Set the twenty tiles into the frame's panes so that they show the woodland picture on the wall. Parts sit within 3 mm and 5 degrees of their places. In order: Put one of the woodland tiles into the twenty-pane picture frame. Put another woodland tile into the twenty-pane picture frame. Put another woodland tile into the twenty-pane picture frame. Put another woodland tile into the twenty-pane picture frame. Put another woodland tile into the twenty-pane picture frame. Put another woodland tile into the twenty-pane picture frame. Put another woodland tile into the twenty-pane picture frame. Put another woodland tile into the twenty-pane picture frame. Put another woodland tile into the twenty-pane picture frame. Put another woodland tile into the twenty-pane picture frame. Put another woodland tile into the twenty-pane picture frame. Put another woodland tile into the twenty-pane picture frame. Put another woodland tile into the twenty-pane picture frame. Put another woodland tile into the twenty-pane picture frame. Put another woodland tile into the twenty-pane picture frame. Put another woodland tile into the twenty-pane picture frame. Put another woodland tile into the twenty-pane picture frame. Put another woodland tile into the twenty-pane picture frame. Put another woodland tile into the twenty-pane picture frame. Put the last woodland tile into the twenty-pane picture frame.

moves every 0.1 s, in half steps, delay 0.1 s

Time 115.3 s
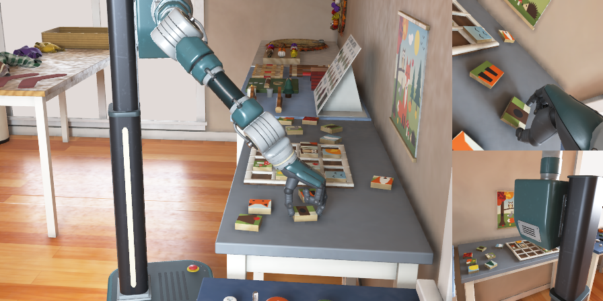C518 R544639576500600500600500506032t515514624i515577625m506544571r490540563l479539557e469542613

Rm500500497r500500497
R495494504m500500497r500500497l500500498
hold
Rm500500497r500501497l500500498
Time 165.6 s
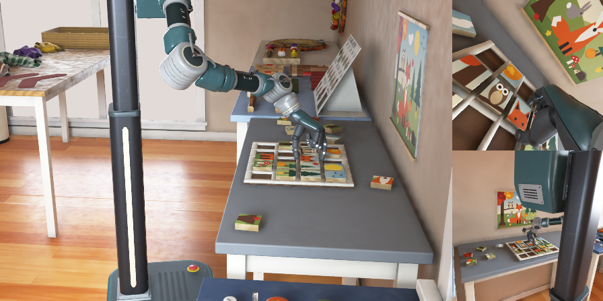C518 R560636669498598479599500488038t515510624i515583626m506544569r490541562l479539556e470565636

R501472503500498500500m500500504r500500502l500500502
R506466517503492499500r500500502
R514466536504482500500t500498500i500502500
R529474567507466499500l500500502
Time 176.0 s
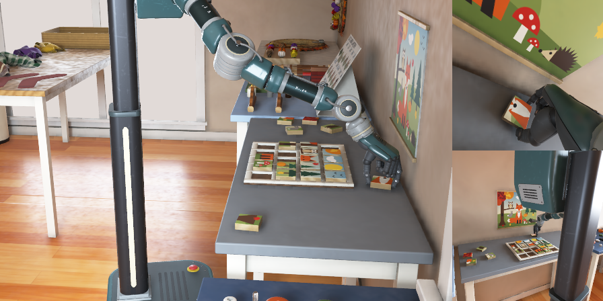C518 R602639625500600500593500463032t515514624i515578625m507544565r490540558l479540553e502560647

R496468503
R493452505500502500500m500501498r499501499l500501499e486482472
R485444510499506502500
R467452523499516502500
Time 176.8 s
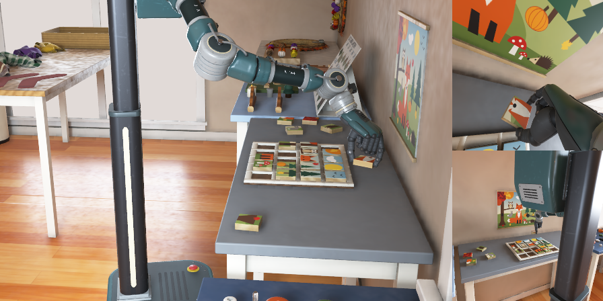C518 R586626637498600498577500436032t515514624i515578625m507545563r490542556l478542551e487561638

R390496583494566506500
R387500583495566509500
R386500585497568510500
R389502584497566510500e482552556
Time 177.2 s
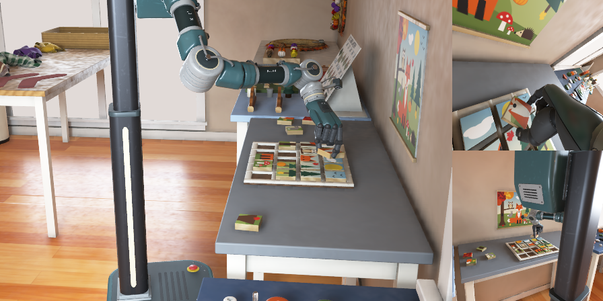C518 R563626655493600497537500407032t515514624i515578625m507545563r490542556l478542551e480571646

R395508581497562510500e482548561
R414512569500552509500e500522532
R443512553501536507500e540470474
R459510532500524504500e567436441
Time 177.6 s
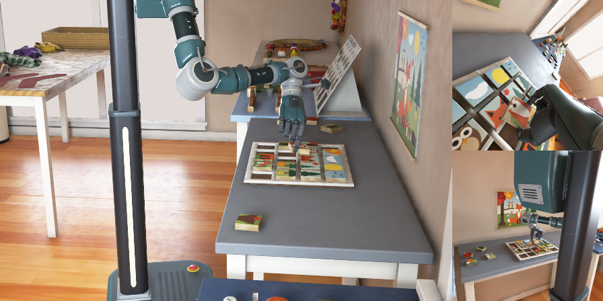C518 R545628670489599500499500400032t515514624i515578625m507545563r490542556l478542551e481574650

R461512520501522507500e558440454
R467510518502518505500e538462478
R481504514501510503500e524478490
Re513488493
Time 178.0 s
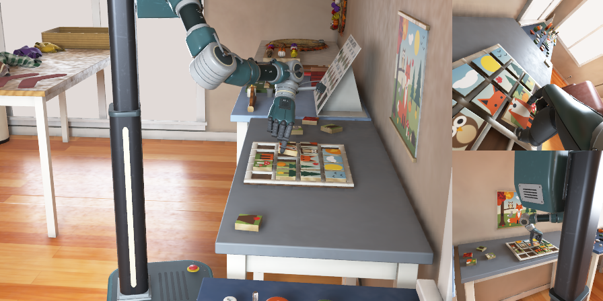C518 R539630673487599501489500401032t515514624i515578625m507545563r490542556l478542551e490565644

hold
hold
hold
hold
hold
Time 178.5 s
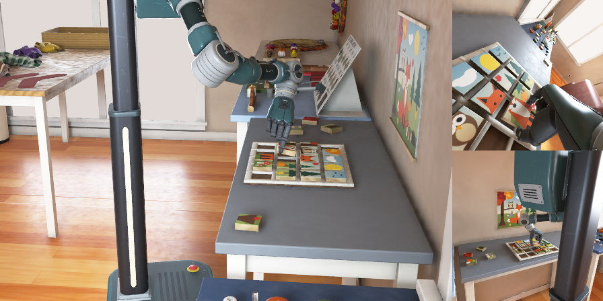C518 R539630673486599502489500401032t515514624i515578625m507545563r490542556l478542551e490565643

hold
R499500502
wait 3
R497514501501502507500
R497528501500502512500
R499530502501502507500
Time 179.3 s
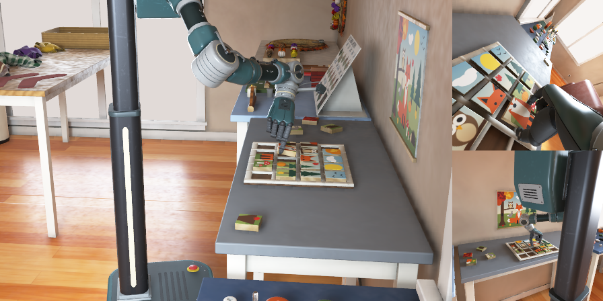C518 R539633673482598502488500401032t515514624i515578625m507545563r490542556l478542551e491566645

R499522502
R499512502500500500500
R502506501t501508499i501492499r500501500
R504502500t500503500i500497500r500501500
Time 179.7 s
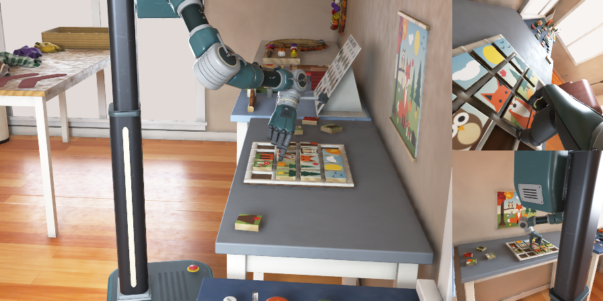C518 R540636673481598502488500401032t515514624i515578625m507545563r490542556l478542551e491567647

R504500500t500499500i500501500r500499500
R501498503t500499500i500501500r500499500
Rt500498500i500502500
R498498503t500497500i500502500
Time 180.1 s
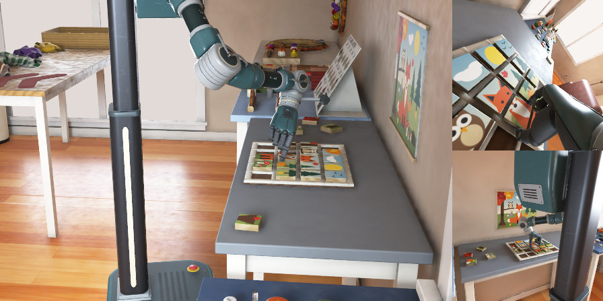C518 R540636673481598502488500401035t515512624i515580626m507545563r490542556l478542551e492567647

Ri500503500
Rt500499500m500500501r500500501l500500501
Rm500499504r500500503l500499503
Rl501498502
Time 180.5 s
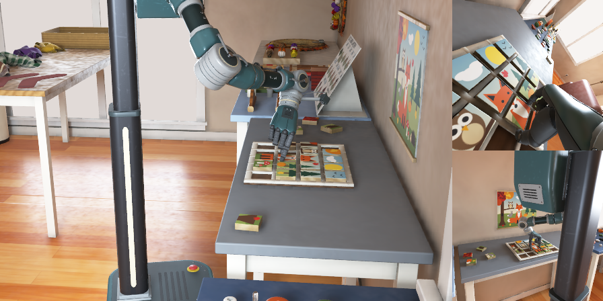C518 R541636673481598502488500401038t515510624i515582626m507544564r490542557l478542552e492567647

Rl501499502
Rt500502500i500498500m500500508r500498507l501498506
R499494502t500505500i500496500
R499486502t501509499i501492499m500500503r500499503l500499502
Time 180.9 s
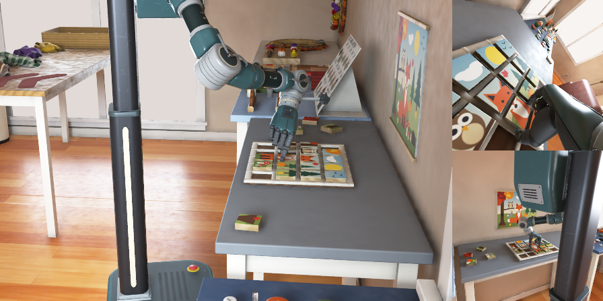C518 R541636673481598502488500401035t515512624i515581626m507543572r490540564l479539558e492567647

R499478502t501511499i501490499m500500497r500500497l501500497
R499472506500498500500t500498500i500502500m500500501r500500501l500500501
R503470520500488500500l500500502e516484493
R511470538501474498500t499495501i499505501r500501503e530480496
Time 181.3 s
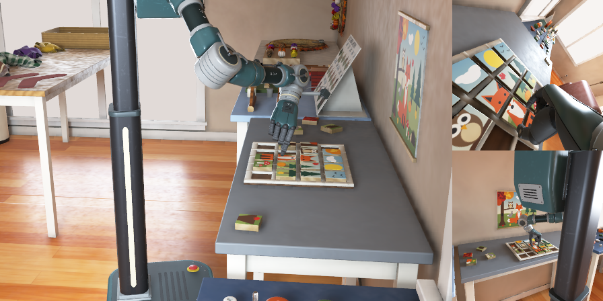C518 R541630676481598501494500400032t515514624i515579625m507543573r490540565l478539559e493565646

R521476569500450496500t500493500i500507500r500501502l500500501e538490514
R529484599501428494500t500494500r500500501e541500532
R535492622501414494500e545502543
R537496631504408493500i500502500e546500544
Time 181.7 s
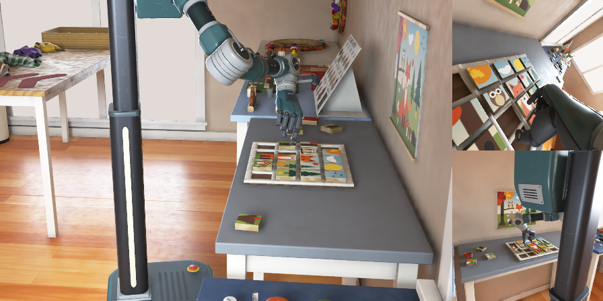C518 R549627697486599493546500411040t515509624i515585625m507544574r490540566l478539559e502565652

R538496633506404494500e544496541
R537498631506404494500e540492536
R537498631507404495500e539488533
R538498629506404497500e538484530
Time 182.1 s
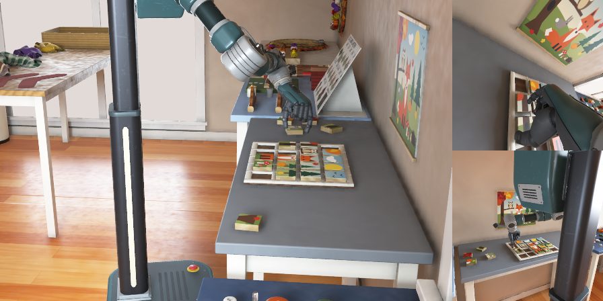C518 R557627721494599490589500454041t515508624i515585625m507544574r490540566l478539559e512563660

R540498630508404498500e541478530
R540500630510402499500e542474531
R540500630509402500500e544472536
R539498627508404502500e549466548
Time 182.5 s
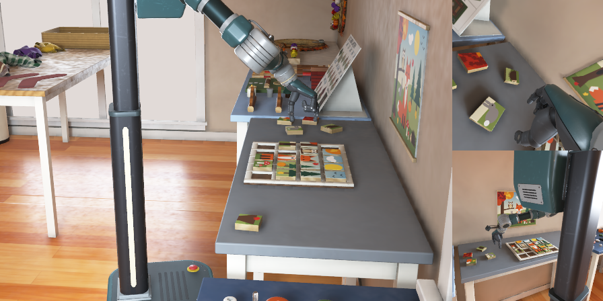C518 R567628748501600492597501524041t515508624i515585625m507544574r490540566l478539559e521558668

R537498626508408502500e554458560
R537500619510414503500
R531502600507426504500
R527504579505442503500
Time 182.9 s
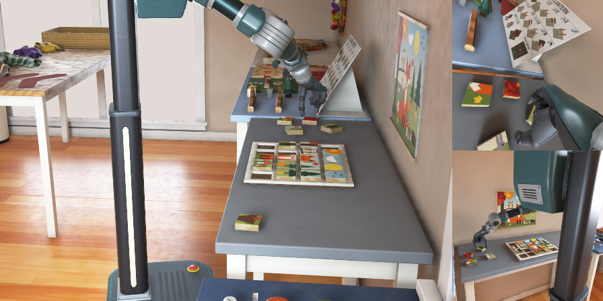C518 R575628772502600497564502577041t515508624i515585625m507544574r490540566l478539559e533549683

R521508560505456503500
R518508546503466502500
R514506540503472499500
R510506535503476499500
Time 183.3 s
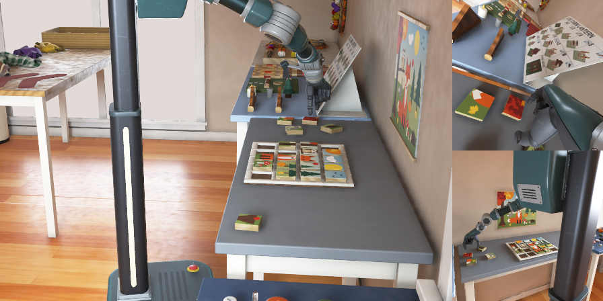C518 R579630783501600499540501592041t515508624i515585625m507544574r490540566l478539559e536545697

R506506526502482501500
R502506517502486501500
R499502511
hold
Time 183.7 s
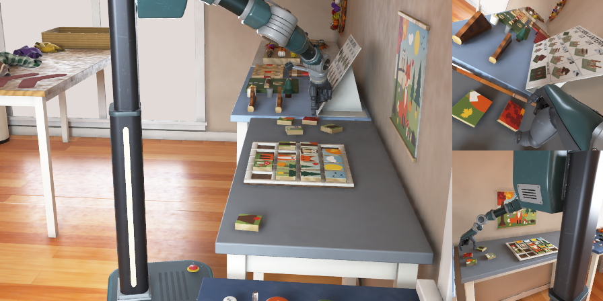C518 R581631787500600500531500595041t515508624i515585625m507544574r490540566l478539559e535548703

hold
hold
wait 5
R498524503
R500548504t500503500i500498500
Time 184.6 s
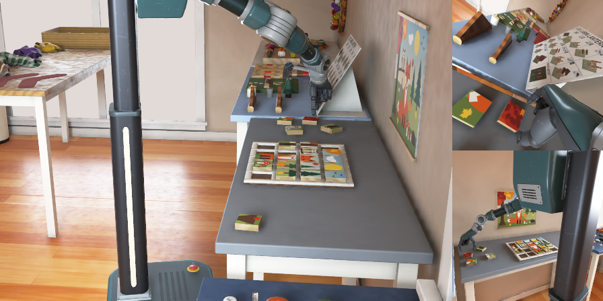C518 R581633787500600500531500595041t515508624i515585625m507544574r490540566l478539559e534549704

R498548503t500505500i500495500
R499530502t500505500
R497514501t500504500i500495500
R497504501t500504500i500495500
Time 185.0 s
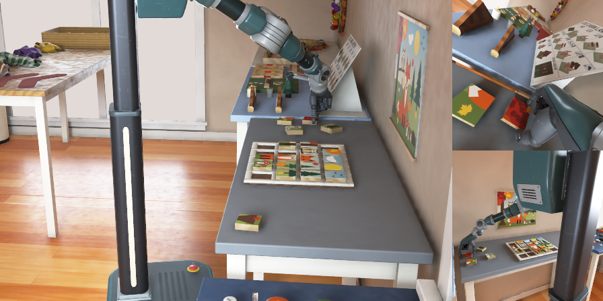C518 R581641788500600500530500595035t515512624i515581625m507544574r490540566l478539559e530554709

Ri500495500
Rt500502500i500497500
Rt501506499i501494499m500500498r500500498l501501499
Rt501510499i501491499m500500497r500500497l501501497
R497496498m500500497
R497480501t500511499i501489499m500500497r500500497e514482492
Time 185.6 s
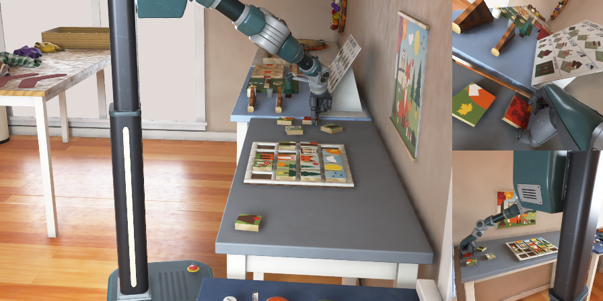C518 R581641788500600500530500595032t515514624i515579625m507544571r490540564l479540557e530554709

R498458499m500500497r500500497l500500498
R498442492498504499500m500500497l500500498
R497440480498510499500m500500497r500500497l500500498
R498450462498518499500m500500497r500500497l500501498
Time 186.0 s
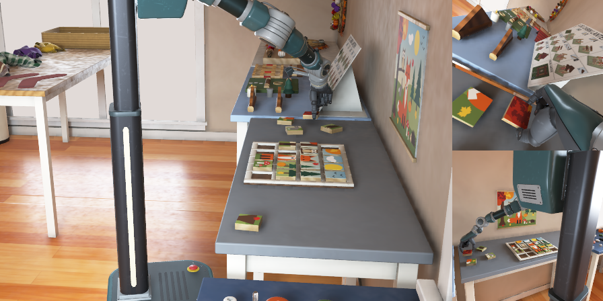C518 R581632787501600500533500595032t515514624i515578625m507544568r490540561l479540555e536545701

R497468443498524499500
R496484425498532499500t501511499m500500497r500501497l500501498
R494492412498540499500
R496496397497548496500
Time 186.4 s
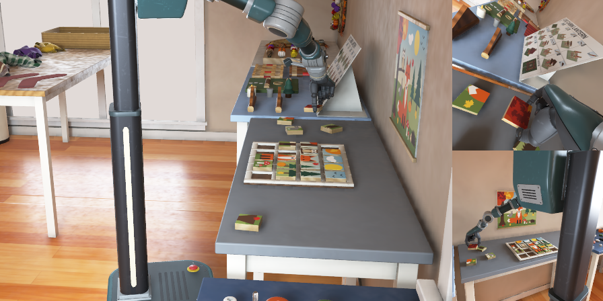C518 R581626773502600498550500586032t515514624i515578625m507544565r491540558l479541553e537540685

R498498384497552496500m500501498r499501499l500501499
R499500378496556495500
R499500378495556497500e457516417
R501500379495556497500r500502499e460508427
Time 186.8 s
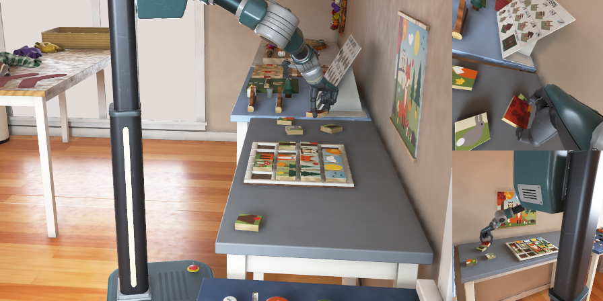C518 R580626748504600495580500561032t515514624i515578625m507545562r490541557l478542551e528545664

R502500377495556497500e461504435
R499504378494554499500e462502440
R501504379494554499500e467498449
R500510385494552499500e470498460
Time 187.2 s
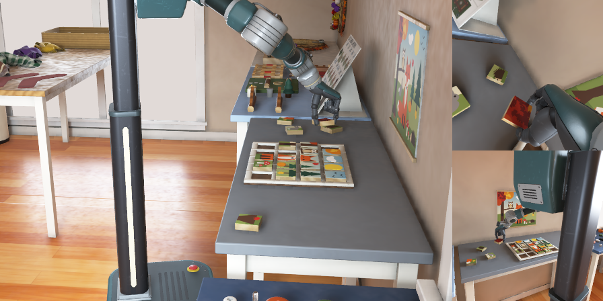C518 R580626721502600491597500524032t515514624i515578625m507545562r490543556l478542551e520545651

R499516396493548501500e474500469
R499516419493536501500e481502480
R499514444496526500500e489502487
R499508472498514499500
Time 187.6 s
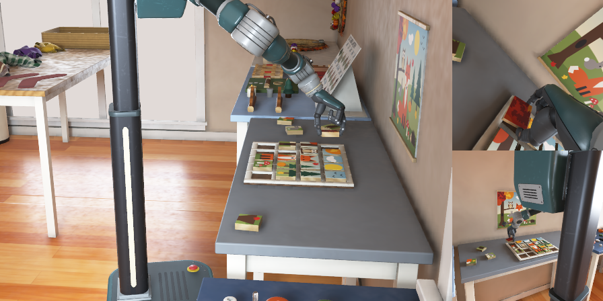C518 R580629701499599487600500493032t515514624i515578625m507545562r490543556l478542551e515545646

R499502490
hold
hold
hold
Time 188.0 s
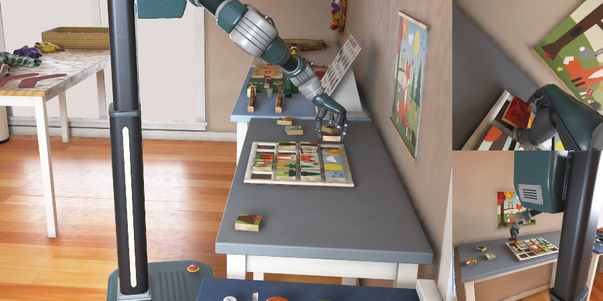C518 R580630698499599486599500489032t515514624i515578625m507545562r490543556l478542551e515545645

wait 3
R499498502
hold
hold
R498498503
R498500503500502500500
R496512503497506501500
R496524503493508501500
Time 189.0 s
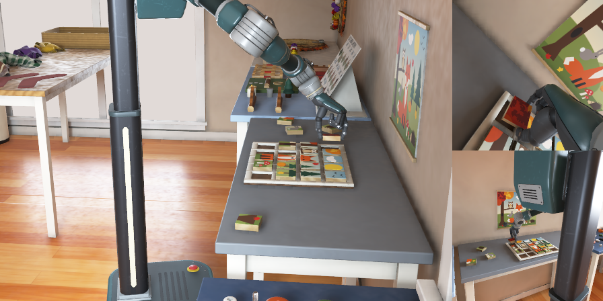C518 R580631698498599486599500487032t515514624i515578625m507545562r490543556l478542551e515546646

R496526503
R496522503
R496514503
R499506506t501508499i500492499
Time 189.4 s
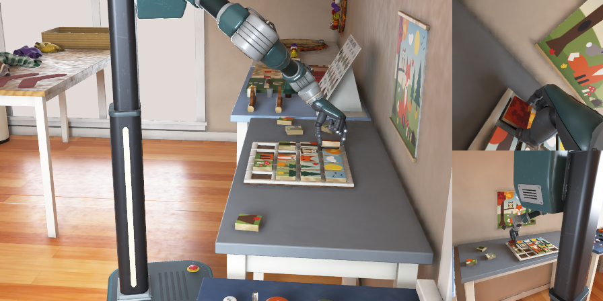C518 R580636698497599483599500485032t515514624i515578625m507545562r490543556l478542551e516549649

R501500507t500503500i500497500
R499498506t500499500i500501500
R500498504t500499500
R501498503t500498500i500502500
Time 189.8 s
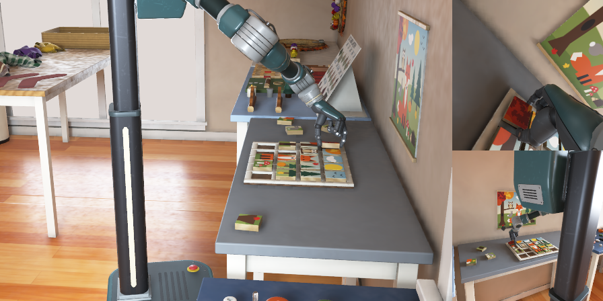C518 R580636699498599483599500485034t515513624i515580626m507545562r490543556l478542551e516550650

Rt500498500i500502500
Rt500498500i500503500
Rm500500502r500499501l500499501
Rm500499506r500499502l500500503
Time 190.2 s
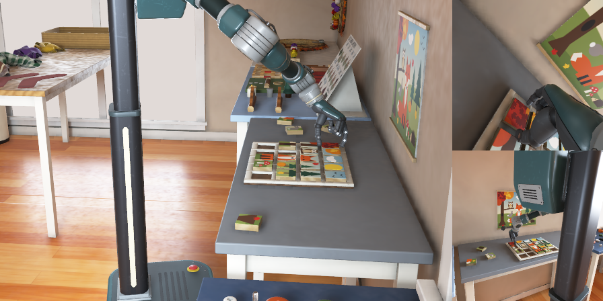C518 R581636699498599483599500485038t515510624i515582625m507545563r490543556l478542551e516550650

Rm500498507r500498506l501498505
Rm500499507r500498505l500499503
Rt500503500i500498500m500500507r500499508l501498506
R497494501t500505500i500496500m500501504r500499505l501499504
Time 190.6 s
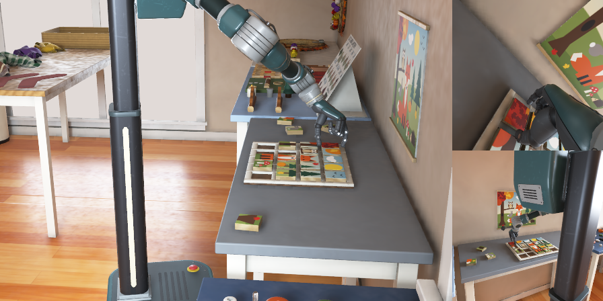C518 R581636699498599483599500485037t515510624i515583625m507543571r490540562l478540556e516550650

R497486501t500502500i500498500m500500503
R499478502t500504500i500496500
R500472504t500499500i500501500
R502470517502494501500
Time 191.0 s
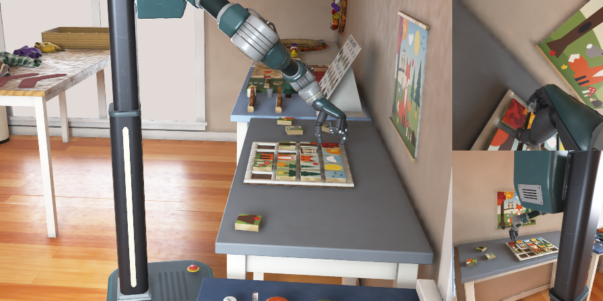C518 R581632700498599483599500485031t515514624i515579626m507543574r490540566l479539559e516548649

R506472535502488501500t500497500i500504500
R510478568504476500500t500495500i500505500e522492522
R517486597507466499500t500495500e530496537
R523492614510458499500i500503500e533502548
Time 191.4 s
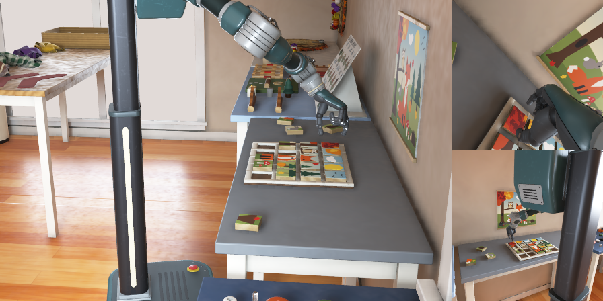C518 R583628709499599486600501498037t515511624i515583626m507543574r490540566l479539559e520547653

R523496623511454501500e532504557
R524498626511454501500e535502565
R524500626511454501500
R523508618510456503500
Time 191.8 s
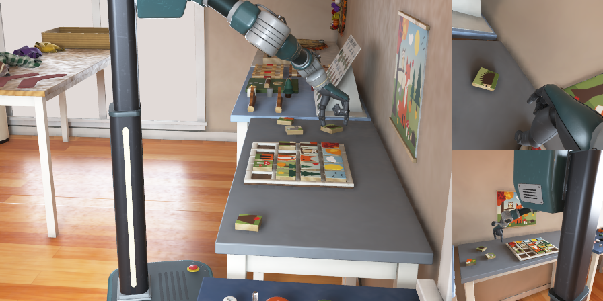C518 R589628736502600493595500531041t515508624i515585626m507543574r490540566l479539559e528547667

R520516607510460503500
R515518584508468502500
R511514559505478503500
R506506531
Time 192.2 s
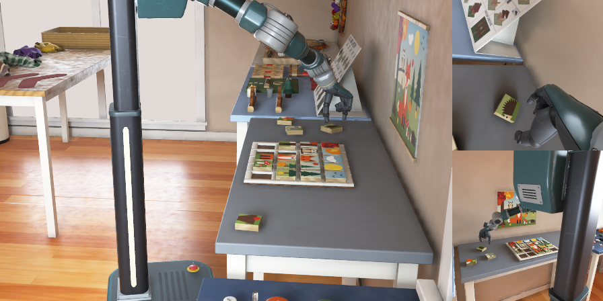C518 R594631756500600499584501555041t515508624i515585626m507543574r490540566l479539559e533548682

R499502511503496499500
hold
R497500498500500500500
hold
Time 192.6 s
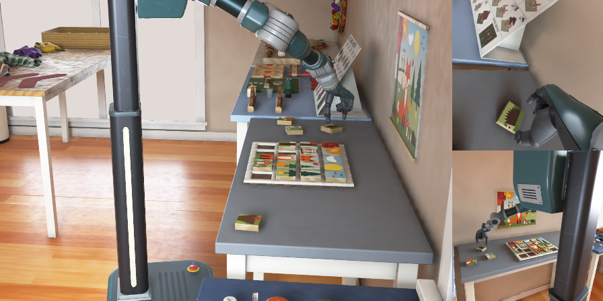C518 R595632759500600500582500558041t515508624i515585626m507543574r490540566l479539559e533548683

hold
hold
hold
R496522500e499506513
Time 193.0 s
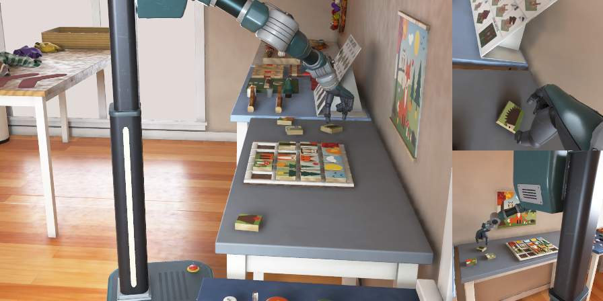C518 R595632759499600500582500558041t515508624i515585626m507543574r490540566l479539559e533548683

R495544502498498499500t500503500i500498500e494516524
R495544502t500506500i500495500e492520523
R496528503e493514517
R497514501t500504500i500495500e497506510
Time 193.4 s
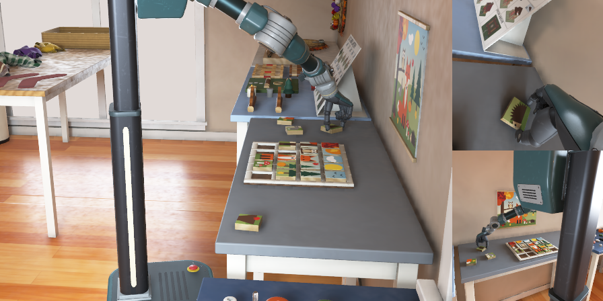C518 R595640759500600499581501558034t515513624i515581626m507543574r490540566l479539559e532551687

Rt500503500i500495500e499502506
R497500501t500503500i500500499
Rt500501500i500498500
Rt501506499i501494499m500500498r500501498l500500499
Rt501509499i501489499m500500497r500500497l500500497
R497496501m500500497
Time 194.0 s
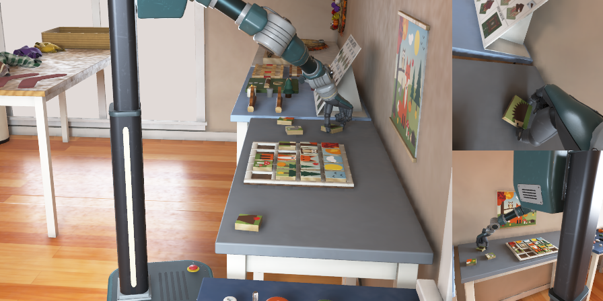C518 R595641758500600499581501558032t515514624i515579625m507543573r490540564l479539558e532551687

R497480501t501510499i501489499m500500497r500500497
R496460500501502498500m500500497r500500497l501501498
R491444491501506498500m500500497l501501498
R481442473500514500500t500511499m500500497r500500497l501501498
